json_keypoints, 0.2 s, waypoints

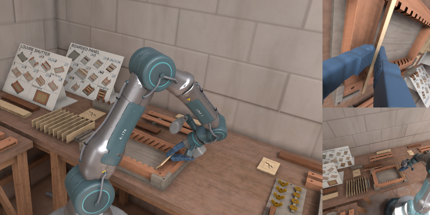R 390 -201 71, 21 62 -75, 25 71 66, 5. Base. Camera -663 -289 761, 90 13 -42, 18 -98 10
{"arm": {"points": [364.6, -276.3, 161.5, 387.4, -210.1, 63.3, 393.5, -192.7, 79.5]}, "base": [0.0, 0.0, 0.000]}

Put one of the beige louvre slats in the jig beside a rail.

{"arm": {"points": [368.0, -273.4, 155.4, 390.3, -204.8, 58.9, 395.3, -190.4, 72.4]}, "base": [-0.1, 0.0, 0.000]}
